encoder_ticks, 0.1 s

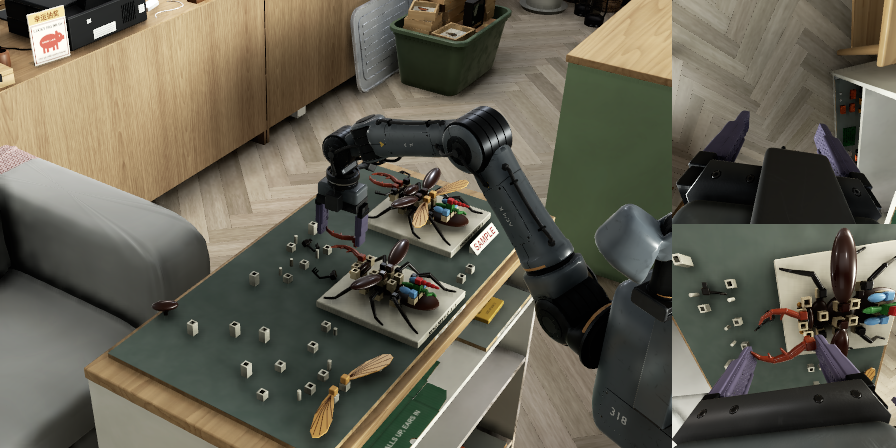R joints 167 34 101 83 15 61 86, 165 -787 996, 1 0 -100, -45 90 0, 82. L joints 22 -10 -37 90 13 -114 26, 461 -37 707, 0 0 -100, 0 -100 0, 94. Torso joints 251. Base. Camera 1135 634 2110, -47 -70 -54, -84 55 2
3943,2436,3199,2987,2223,2739,3031,82,2301,1930,1629,3071,2197,747,2341,94,251,0,0,2048

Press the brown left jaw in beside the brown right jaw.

3913,2455,3185,2998,2276,2704,3104,73,2300,1930,1629,3071,2197,748,2341,94,252,0,0,2048
